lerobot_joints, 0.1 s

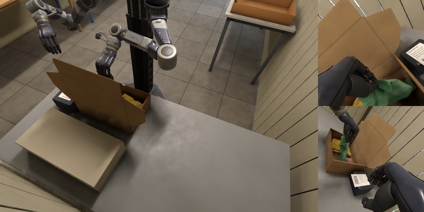R joints 81 49 -56 114 92 -87 -33, 409 -244 1013, 19 25 -95, 58 75 31, 40, tips 15 20 124, 21 74 126, 4 74 125, -13 75 122, -28 77 109. L joints 30 79 -96 126 22 -96 93, 444 61 969, 31 0 -95, -95 1 -31, 0, tips 17 -39 125, 21 -53 126, 2 -46 125, -13 -47 122, -28 -49 109. Torso joints 553. Base. Camera 956 582 1642, -55 -21 -81, -40 92 4
{"right_j1.pos": 81.4, "right_j2.pos": 49.4, "right_j3.pos": -55.5, "right_j4.pos": 114.0, "right_j5.pos": 92.2, "right_j6.pos": -86.5, "right_j7.pos": -32.7, "right_grip.pos": 41, "right_thumb_x.pos": 14.9, "right_thumb_y.pos": 19.6, "right_thumb_z.pos": 124.0, "right_index_x.pos": 21.1, "right_index_y.pos": 74.4, "right_index_z.pos": 125.6, "right_middle_x.pos": 3.8, "right_middle_y.pos": 74.3, "right_middle_z.pos": 125.1, "right_ring_x.pos": -12.7, "right_ring_y.pos": 75.1, "right_ring_z.pos": 121.8, "right_little_x.pos": -27.8, "right_little_y.pos": 76.8, "right_little_z.pos": 109.1, "left_j1.pos": 29.8, "left_j2.pos": 78.8, "left_j3.pos": -96.2, "left_j4.pos": 126.5, "left_j5.pos": 22.1, "left_j6.pos": -96.5, "left_j7.pos": 92.5, "left_grip.pos": 0, "left_thumb_x.pos": 16.9, "left_thumb_y.pos": -39.5, "left_thumb_z.pos": 124.9, "left_index_x.pos": 20.9, "left_index_y.pos": -53.2, "left_index_z.pos": 126.1, "left_middle_x.pos": 2.5, "left_middle_y.pos": -46.1, "left_middle_z.pos": 125.2, "left_ring_x.pos": -12.5, "left_ring_y.pos": -47.2, "left_ring_z.pos": 121.6, "left_little_x.pos": -27.8, "left_little_y.pos": -49.1, "left_little_z.pos": 109.4, "t1.pos": 553.0, "forward.pos": 0.0, "left.pos": 0.0, "turn_left.pos": 0.0}

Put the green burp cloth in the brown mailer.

{"right_j1.pos": 81.4, "right_j2.pos": 49.4, "right_j3.pos": -55.5, "right_j4.pos": 114.0, "right_j5.pos": 92.2, "right_j6.pos": -86.5, "right_j7.pos": -32.6, "right_grip.pos": 42, "right_thumb_x.pos": 15.0, "right_thumb_y.pos": 19.3, "right_thumb_z.pos": 124.0, "right_index_x.pos": 21.1, "right_index_y.pos": 73.8, "right_index_z.pos": 125.6, "right_middle_x.pos": 3.8, "right_middle_y.pos": 74.4, "right_middle_z.pos": 125.0, "right_ring_x.pos": -12.7, "right_ring_y.pos": 75.2, "right_ring_z.pos": 121.7, "right_little_x.pos": -27.7, "right_little_y.pos": 77.0, "right_little_z.pos": 109.0, "left_j1.pos": 30.4, "left_j2.pos": 78.5, "left_j3.pos": -96.2, "left_j4.pos": 126.1, "left_j5.pos": 25.2, "left_j6.pos": -95.7, "left_j7.pos": 92.4, "left_grip.pos": 0, "left_thumb_x.pos": 20.3, "left_thumb_y.pos": -77.1, "left_thumb_z.pos": 104.6, "left_index_x.pos": 19.0, "left_index_y.pos": -31.1, "left_index_z.pos": 115.8, "left_middle_x.pos": 5.5, "left_middle_y.pos": -36.8, "left_middle_z.pos": 119.9, "left_ring_x.pos": -12.5, "left_ring_y.pos": -48.0, "left_ring_z.pos": 121.7, "left_little_x.pos": -27.7, "left_little_y.pos": -49.1, "left_little_z.pos": 109.4, "t1.pos": 553.0, "forward.pos": 0.0, "left.pos": 0.0, "turn_left.pos": 0.0}
